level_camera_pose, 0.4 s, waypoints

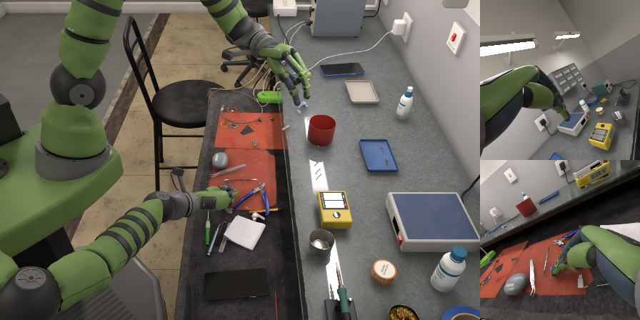R -45 879 831, 19 55 81, 97 0 -23, 0, tips 17 34 146, 16 54 144, 6 34 75. L 141 559 824, 47 67 -57, -43 74 52, 9, tips 17 -24 147, 15 -62 144, 6 -34 82. Camera 895, 0 68 73, 100 0 0
R489720458519555581597500477000t500500500i500500500m500500500 L535640456547567443457574552009t500500500i500500500m500500500

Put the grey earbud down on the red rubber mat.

R489721458t498502500i500498499m501500500 Lt499504498i500501500
